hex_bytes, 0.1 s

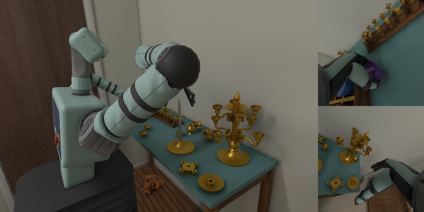R 58 245 707, 1 100 0, 100 -1 -6, 81, tips 13 -10 103, 18 89 104, 3 90 105. L -187 547 1355, -8 100 0, -60 -5 -80, 39, tips 13 -13 104, 18 -66 105, 3 -63 105. Base. Camera 580, -2 33 94, 100 6 0

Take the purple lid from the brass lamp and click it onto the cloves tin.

8008008008008008000008008008008008008008008008008008008008008008007717FF80F7FF8017F3800800800800800800800
